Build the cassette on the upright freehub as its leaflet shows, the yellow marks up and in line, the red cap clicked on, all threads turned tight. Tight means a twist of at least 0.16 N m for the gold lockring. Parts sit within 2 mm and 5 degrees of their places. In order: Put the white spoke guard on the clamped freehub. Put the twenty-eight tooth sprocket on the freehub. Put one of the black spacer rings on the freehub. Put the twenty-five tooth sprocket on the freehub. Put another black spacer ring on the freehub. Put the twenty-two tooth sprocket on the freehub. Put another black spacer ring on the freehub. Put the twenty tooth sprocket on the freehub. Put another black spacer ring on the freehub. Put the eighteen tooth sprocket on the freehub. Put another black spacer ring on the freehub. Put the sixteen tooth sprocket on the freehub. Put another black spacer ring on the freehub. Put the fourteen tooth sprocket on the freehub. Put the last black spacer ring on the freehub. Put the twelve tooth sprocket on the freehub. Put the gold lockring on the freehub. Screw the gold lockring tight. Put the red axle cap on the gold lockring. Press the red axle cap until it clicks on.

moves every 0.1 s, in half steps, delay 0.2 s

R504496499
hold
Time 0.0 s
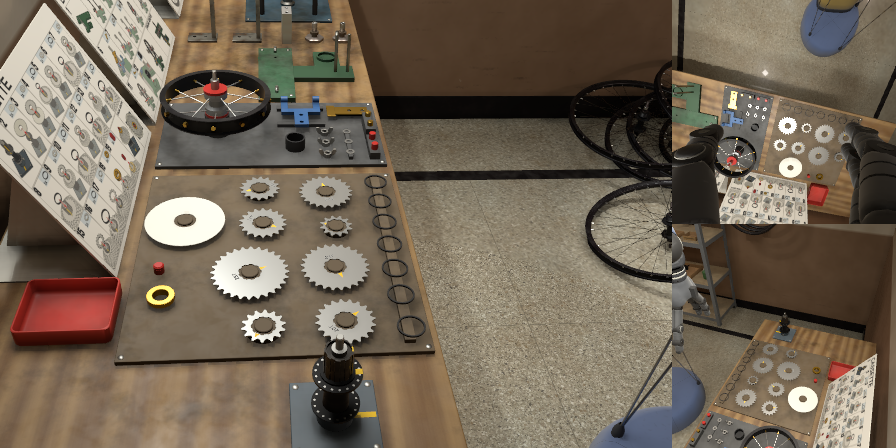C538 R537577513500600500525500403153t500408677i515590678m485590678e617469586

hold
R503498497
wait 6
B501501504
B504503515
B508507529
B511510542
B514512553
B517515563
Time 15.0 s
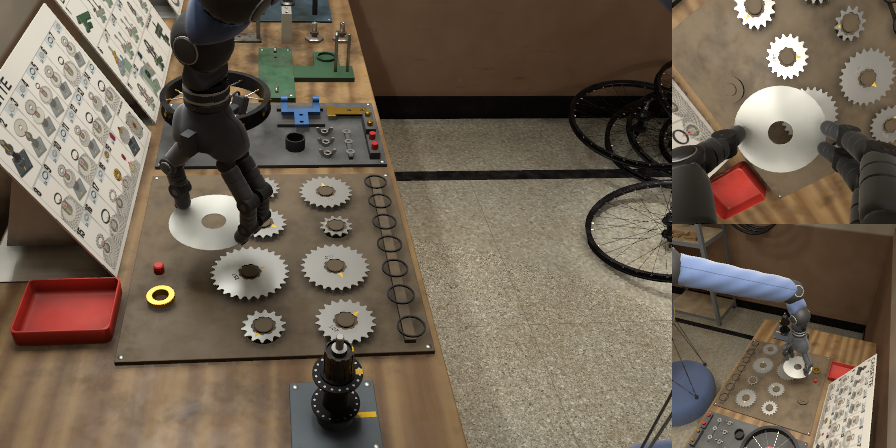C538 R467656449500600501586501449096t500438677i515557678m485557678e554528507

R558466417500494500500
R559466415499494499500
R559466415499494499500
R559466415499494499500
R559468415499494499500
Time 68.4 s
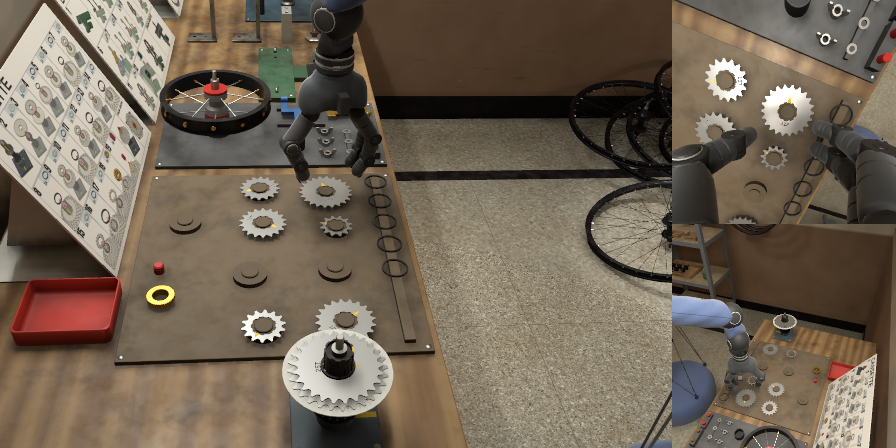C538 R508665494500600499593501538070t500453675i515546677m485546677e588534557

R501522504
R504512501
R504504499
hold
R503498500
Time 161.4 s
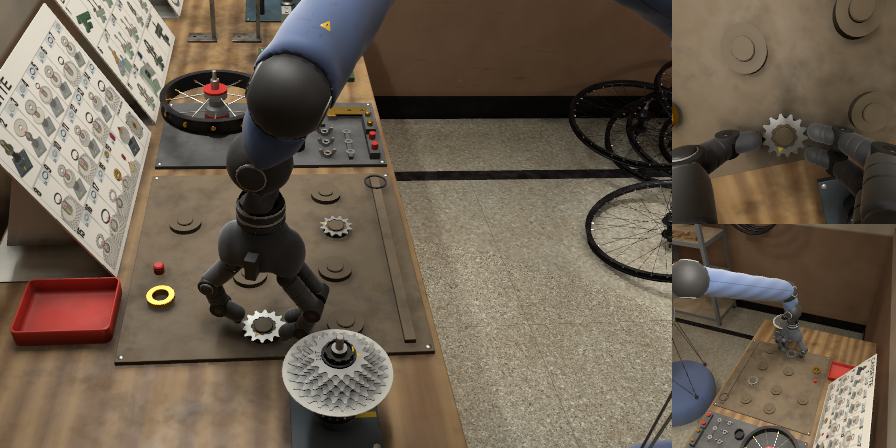C538 R486678416499600500598501479052t500462662i515537663m485537663e543542498

R503498500t500505497i500496497m500496497
R504500501t500506497i500495497m500495497
R504502501
Rt500499500i500500501m500501501
R503500500t500501500i500499501m500500501
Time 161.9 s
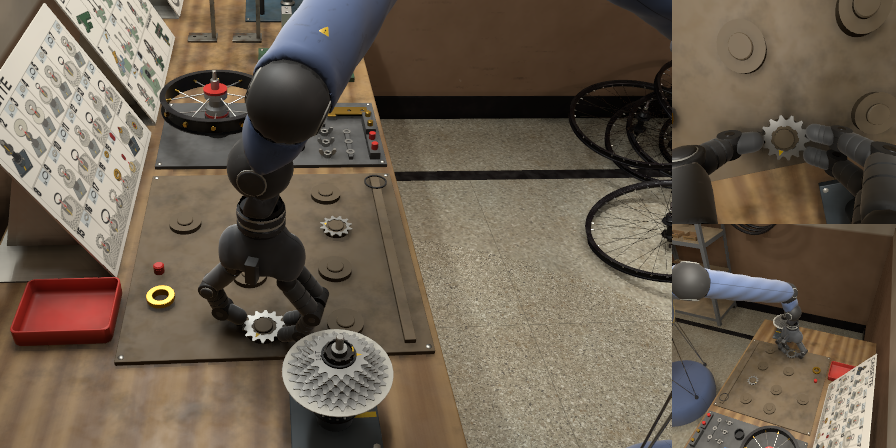C538 R486680416499600500598501479046t500465660i515534661m485534661e543543498

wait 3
R503498500
hold
Rt500502499i500499500m500498499
hold
hold
R503492500
R503484500
R504468499500492500500
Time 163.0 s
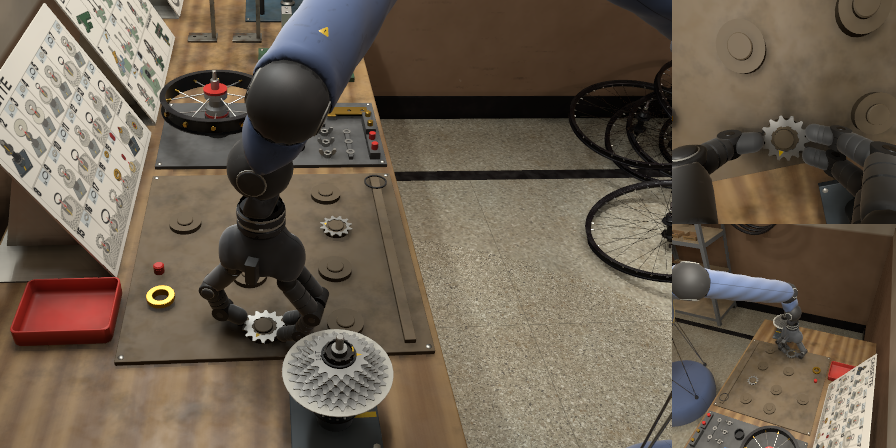C538 R486680416499600500598501479046t500465660i515534661m485533661e543543498

R508454494500482500500
R514442483500462500500
R520436475500444500500
R525432466501432501500
R531434460501424501500
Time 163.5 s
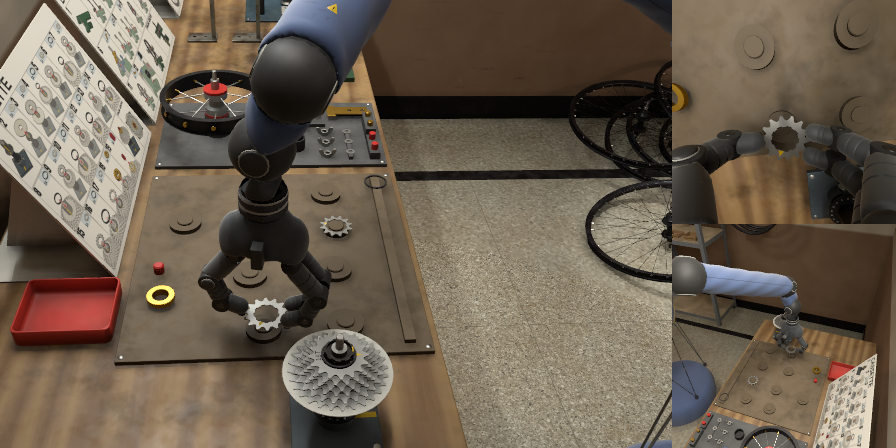C538 R488671415500600500600500494046t500465660i515534661m485533661e546537497

R534436458501422499500e518454465
R534440455501422499500
R535444453500422500500
R538444451500424500500e521458462
R541448448499424499500e506482472
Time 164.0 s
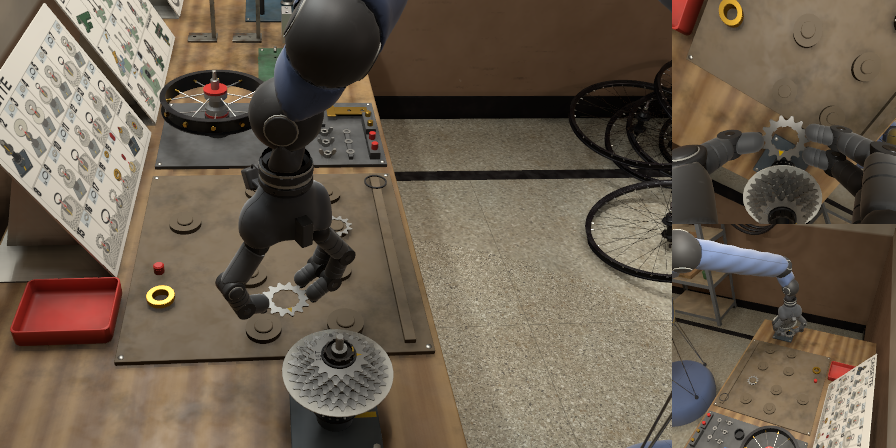C538 R495654404499600500580501560046t500465660i515534661m485533661e552522489

R541456445499422499500e493502479
R541470445500422500500e490508476
R540484446500424500500e483518475
R534498455501430499500e483518475
R527512465499438499500e480522477
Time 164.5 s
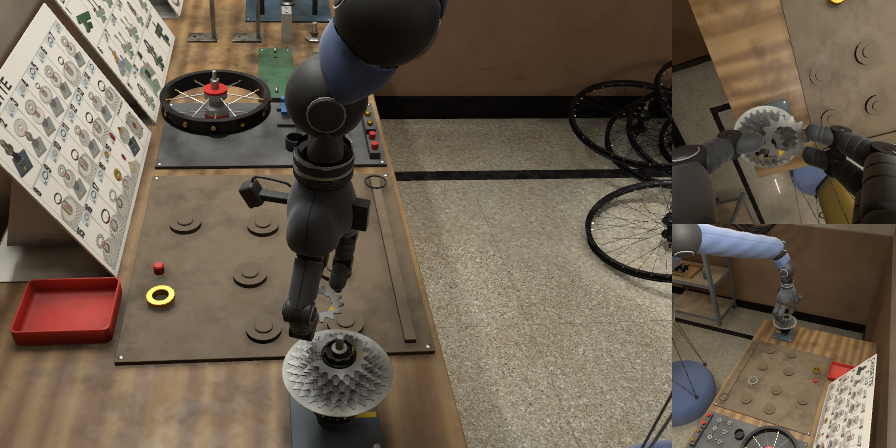C538 R504643391499600499526501597046t500465660i515534661m485533661e555516482

R520522477499458499500e475534492
R511524492500478500500e477534497
R506522497e486522497
R506514497
R504506499
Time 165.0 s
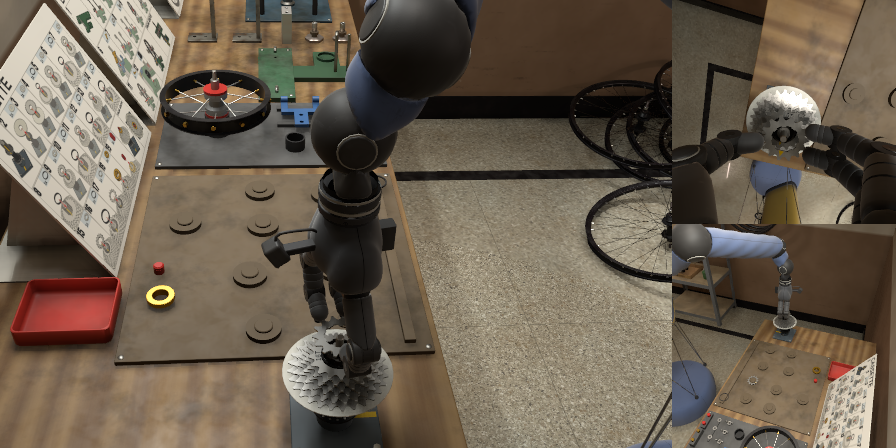C538 R511647381500600500471500596046t500465660i515534661m485533661e550522478

R503502500
hold
hold
hold
hold
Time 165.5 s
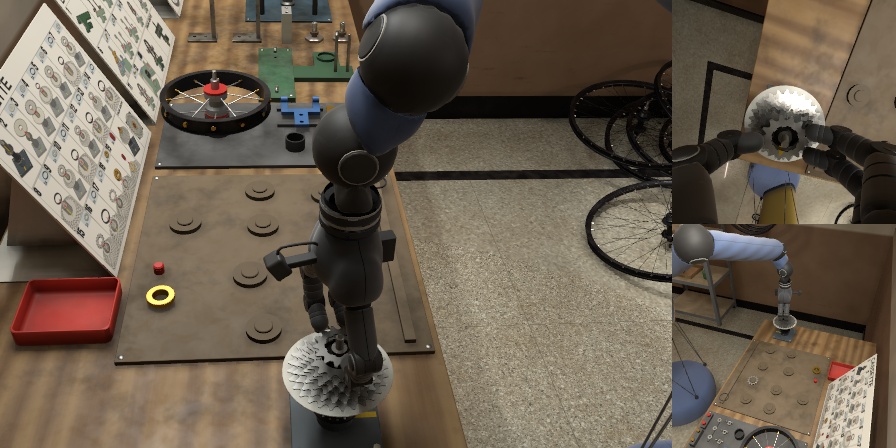C538 R511650381500600500470500596046t500465660i515534661m485533661e550523477

hold
hold
Ri500498498
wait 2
R503500500500498500500
R503504500t500503498m500498498
R501504499
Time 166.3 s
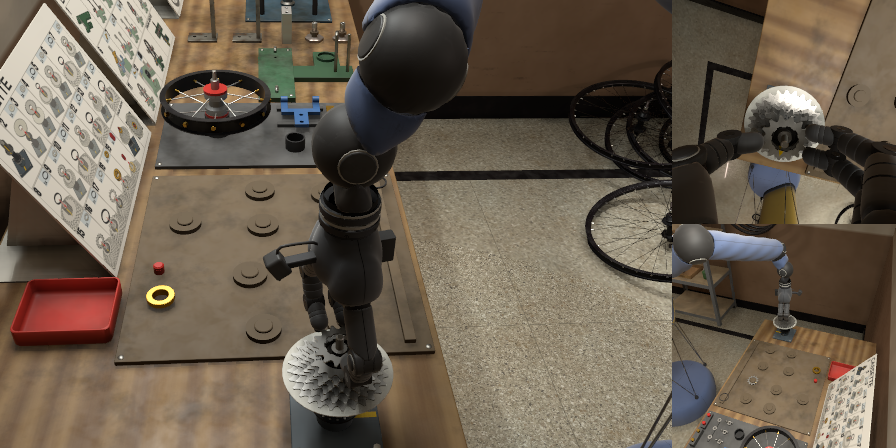C538 R511650381500600500470500596046t500465660i515534660m485533661e550523477

R503502500
R503500500
R503500500
hold
hold
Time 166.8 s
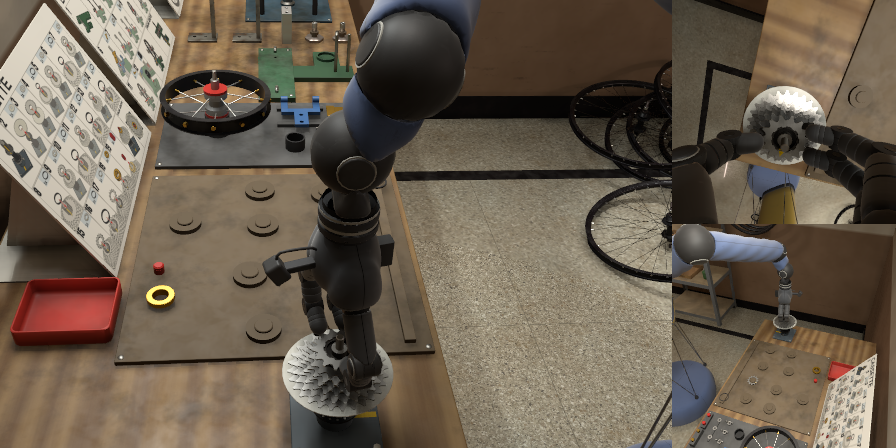C538 R511651381500600500470500595046t500465659i515534660m485534660e549523477

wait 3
R504498499
R504498499500498500500
hold
R503498500
R501498501500502500500
hold
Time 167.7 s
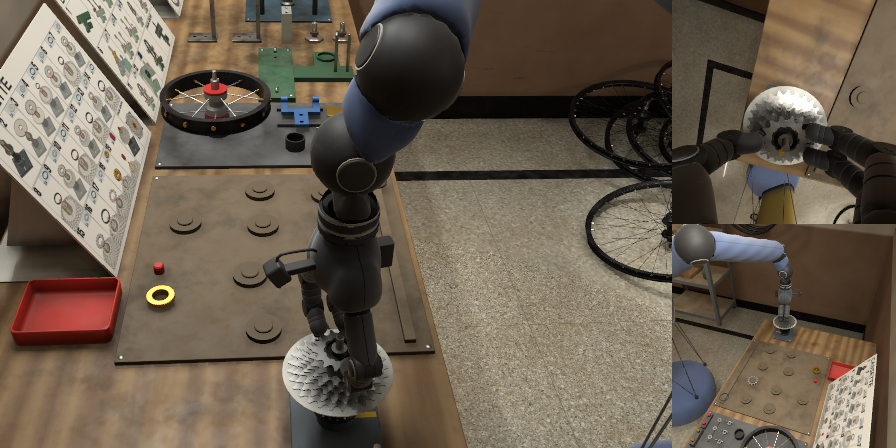C538 R511652381500600500469500595046t500465659i515534660m485534660e549523477

R503498500
hold
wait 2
R503500500
R503502500
hold
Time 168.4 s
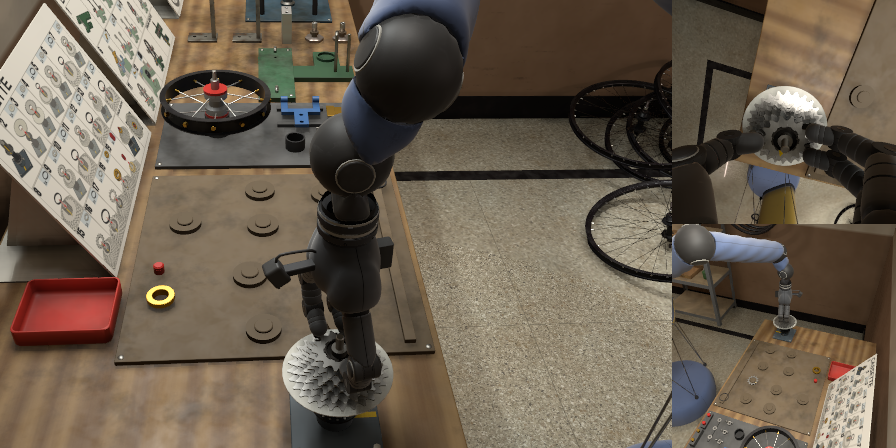C538 R511652381500600500470500595046t500465659i515534660m485534660e549524477

hold
hold
R503496500499498501500t500501500i500499500m500499500
Rt500500499i500499500m500499500
Rt500499501i500502502m500502502
R503494500t500497505i500503504m500503504
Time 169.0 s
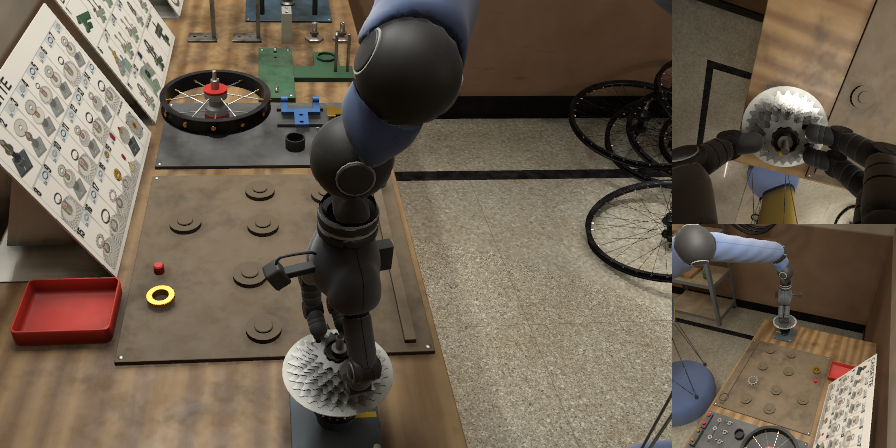C538 R511653381500600500470500595046t500465659i515534660m485534660e549524477

R503486500
R503472500500502500500
R504454504500508500500t500500499i500501501m500501501
R506444514500514500500t500504497i500496497m500496497
R510456535503524500500t500506495i500495496m500495496e507498538
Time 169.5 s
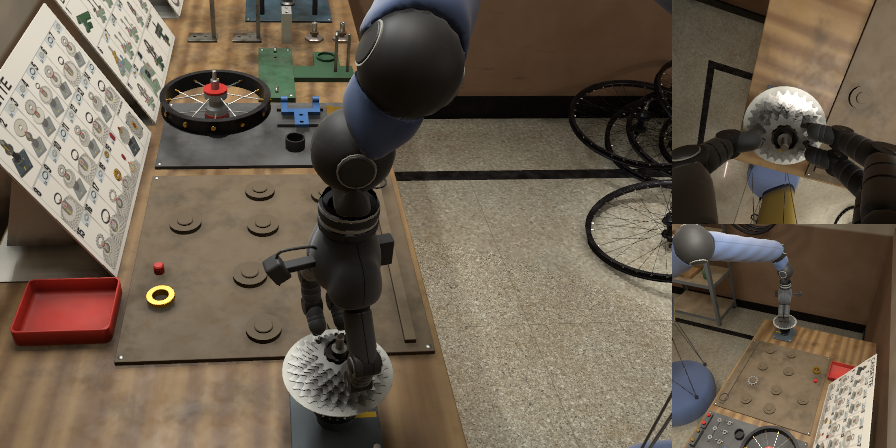C538 R511650381500600499470501595052t500462663i515537664m485537664e550523478

R511472559503532500500t500504497
R513494583500536500500t500501498i500497499m500497499
R517506599500538500500i500498500m500498500
R518514603501540499500t500501500i500498500m500498500
R520516602501540499500t500502500
